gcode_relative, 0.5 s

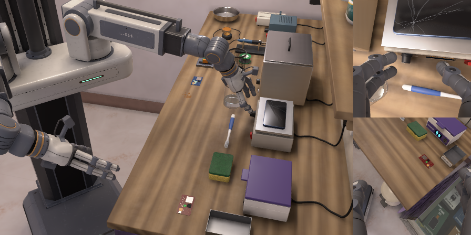R 566 -10 203, 7 77 -64, 96 12 24, 126, tips 0 -75 146, 12 74 147, -12 74 147. L 456 574 109, 16 51 -84, 75 -62 -23, 56, tips 0 44 146, 12 -29 147, -12 -30 147. Camera 1246 -174 852, -69 39 -61, 51 86 -1

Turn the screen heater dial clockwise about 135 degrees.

T2 G91 G1 X-12.0 Y-0.6 Z-25.1 A9.2 B-1.8 C1.2 S25.5
T2 M100 (thumb) 0.0 -18.8 0.1
T2 M100 (index) 0.0 4.8 0.1
T2 M100 (middle) 0.0 4.5 0.1
